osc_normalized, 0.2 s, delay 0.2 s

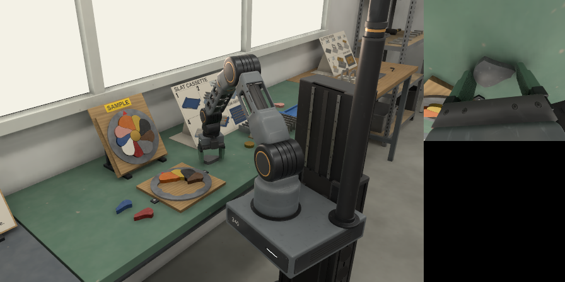R -1 -464 21, 0 0 -100, -97 24 0, 79. Base. Camera 753 708 755, -49 -76 -43, -84 55 -2

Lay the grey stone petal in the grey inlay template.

[0.000, 0.000, 0.018, 0.000, 0.000, 0.000, -0.17, 0.000, 0.000, 0.000]
